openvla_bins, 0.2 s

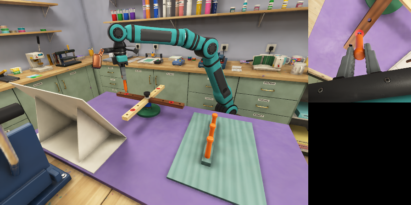R -167 -141 819, 6 89 46, 38 41 -83, 19. Camera 440, -5 -88 -47

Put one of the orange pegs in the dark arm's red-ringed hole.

128 132 130 128 128 128 21
